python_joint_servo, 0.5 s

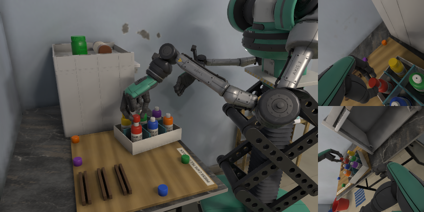R joints -34 17 19 127 90 -61 23, 305 -161 834, -4 98 -20, 93 -3 -37, 96, tips 15 -12 123, 21 106 124, 4 106 125, -13 107 122, -28 104 102. L joints 31 24 -30 108 8 -87 42, 542 155 829, 0 1 -100, -99 -17 0, 19, tips 15 -29 124, 24 -63 125, 6 -64 126, -10 -43 56, -22 -42 51. Torso joints 235. Base. Camera 528 879 1146, -8 -93 -37, -100 8 1
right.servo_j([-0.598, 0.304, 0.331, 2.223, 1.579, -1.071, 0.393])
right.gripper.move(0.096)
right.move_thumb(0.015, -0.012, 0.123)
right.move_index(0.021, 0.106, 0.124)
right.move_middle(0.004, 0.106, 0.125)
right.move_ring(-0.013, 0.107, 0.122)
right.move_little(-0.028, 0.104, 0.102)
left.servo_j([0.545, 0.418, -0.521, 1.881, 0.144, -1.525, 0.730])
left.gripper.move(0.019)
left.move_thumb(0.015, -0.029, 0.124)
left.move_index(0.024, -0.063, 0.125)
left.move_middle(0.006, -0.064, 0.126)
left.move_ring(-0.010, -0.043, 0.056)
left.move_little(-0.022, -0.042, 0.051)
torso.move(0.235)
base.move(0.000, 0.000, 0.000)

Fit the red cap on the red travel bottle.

right.servo_j([-0.598, 0.304, 0.330, 2.220, 1.579, -1.071, 0.391])
left.servo_j([0.530, 0.429, -0.539, 1.858, 0.138, -1.482, 0.748])
left.gripper.move(0.021)
left.move_thumb(0.015, -0.028, 0.124)
left.move_index(0.024, -0.065, 0.125)
left.move_middle(0.006, -0.065, 0.126)
